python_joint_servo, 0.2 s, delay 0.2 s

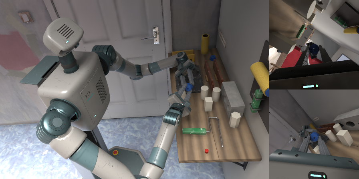R joints 46 9 -71 104 -132 23 48, 503 300 158, 15 98 -11, 64 -18 -75, 35. L joints 2 38 18 101 122 -82 63, 506 327 156, 29 -96 -4, 64 16 75, 45. Torso joints 734. Base. Camera 616 -579 997, -33 66 -67, 94 30 -16
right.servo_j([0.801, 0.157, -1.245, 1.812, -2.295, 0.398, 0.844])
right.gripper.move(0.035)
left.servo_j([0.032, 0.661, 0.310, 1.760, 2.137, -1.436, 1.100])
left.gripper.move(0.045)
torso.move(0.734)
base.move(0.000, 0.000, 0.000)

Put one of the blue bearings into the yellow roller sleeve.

right.servo_j([0.802, 0.157, -1.246, 1.812, -2.299, 0.398, 0.841])
right.gripper.move(0.054)
left.gripper.move(0.041)
